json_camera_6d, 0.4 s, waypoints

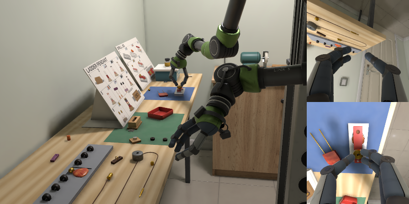R 145 -105 1807, 6 95 31, 100 -4 -8, 13, tips 0 -16 145, 12 14 147, -12 14 147. L 67 129 865, -67 71 21, 13 40 -91, 32, tips 0 25 145, 12 -24 147, -12 -24 146. Base. Camera 542, -5 -95 -32
{"right": {"position": [0.145, -0.105, 1.807], "rotation": [0.067, -0.317, 0.946, 0.996, -0.036, -0.083], "gripper": 0.013, "thumb": [0.000, -0.016, 0.145], "index": [0.012, 0.014, 0.147], "middle": [-0.012, 0.014, 0.147]}, "left": {"position": [0.067, 0.129, 0.865], "rotation": [0.728, 0.582, 0.363, 0.133, 0.399, -0.907], "gripper": 0.032, "thumb": [0.000, 0.025, 0.145], "index": [0.012, -0.024, 0.147], "middle": [-0.012, -0.024, 0.146]}, "base": [0.000, 0.000, 0.000]}

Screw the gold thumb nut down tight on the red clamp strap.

{"right": {"position": [0.143, -0.097, 1.811], "rotation": [-0.254, -0.294, 0.921, 0.966, -0.124, 0.227], "gripper": 0.013, "thumb": [0.000, -0.016, 0.146], "index": [0.012, 0.014, 0.147], "middle": [-0.012, 0.015, 0.147]}, "left": {"position": [0.066, 0.129, 0.866], "rotation": [0.728, 0.582, 0.362, 0.133, 0.398, -0.907], "gripper": 0.033, "thumb": [0.000, 0.025, 0.145], "index": [0.012, -0.024, 0.147], "middle": [-0.012, -0.024, 0.146]}, "base": [0.000, 0.000, 0.000]}
